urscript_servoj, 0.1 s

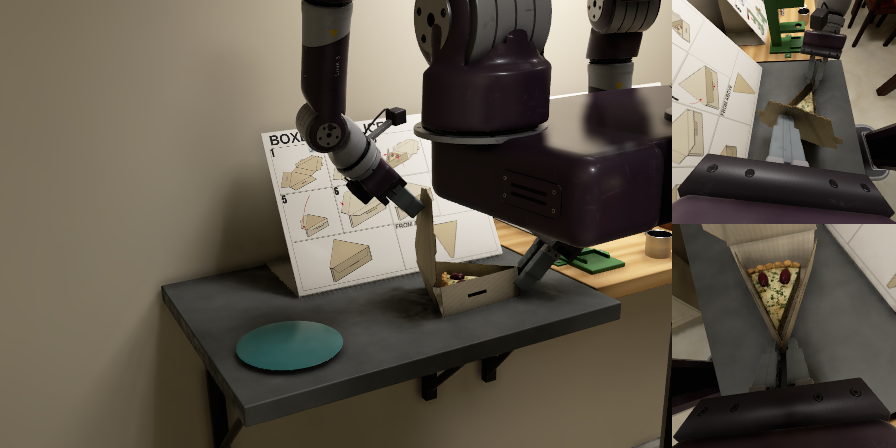R joints 22 62 48 74 93 40 -6, 382 -163 25, 21 60 -77, 94 -33 0, 14. L joints -4 56 20 91 83 46 1, 459 3 166, 3 -72 -69, -97 16 -21, 0. Torso joints 920. Base. Camera -523 661 522, 84 -44 -31, -48 -88 -5
servoj([0.3770, 1.0854, 0.8368, 1.2878, 1.6167, 0.6918, -0.1112]) # right
rq_move(218) # right
servoj([-0.0611, 0.9760, 0.3523, 1.5799, 1.4566, 0.8093, 0.0256]) # left
rq_move(255) # left
set_torso([0.920])
set_base([0.000, 0.000, 0.0000])

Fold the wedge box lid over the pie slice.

servoj([0.3774, 1.0848, 0.8375, 1.2878, 1.6173, 0.6919, -0.1128]) # right
rq_move(237) # right
servoj([-0.1525, 0.9914, 0.3604, 1.5675, 1.5042, 0.8122, 0.0538]) # left
set_base([0.000, 0.000, -0.0001])
